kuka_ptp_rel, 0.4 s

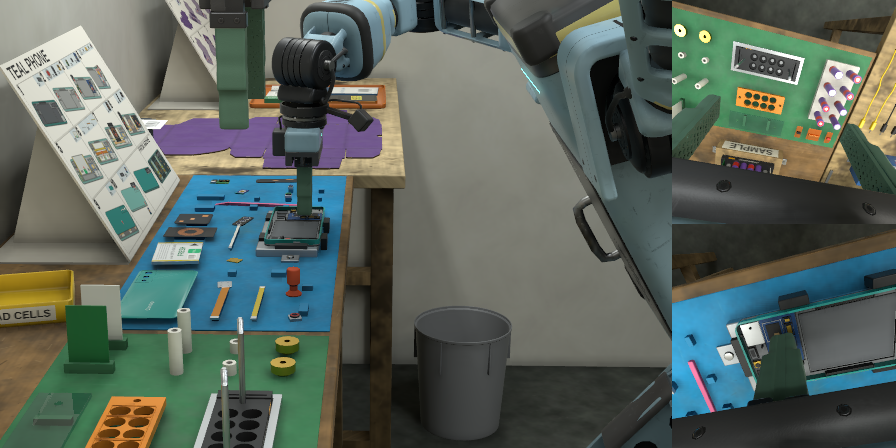R joints 133 57 -112 118 -89 77 -120, 453 -271 33, 1 0 -100, 0 100 0, 0. L joints 14 128 30 92 127 -96 20, 451 421 322, 0 0 -100, 0 100 0, 110. Torso joints 366. Base. Camera 346 1258 477, 4 -95 -29, -100 -4 0

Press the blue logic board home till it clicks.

R: PTP_REL {A1 -0.80, A2 -0.17, A3 -0.20, A4 -0.27, A5 -0.69, A6 -0.61, A7 0.05}
L: PTP_REL {A1 -0.13, A2 0.10, A3 0.03, A4 -0.10, A5 0.03, A6 0.03, A7 -0.02}
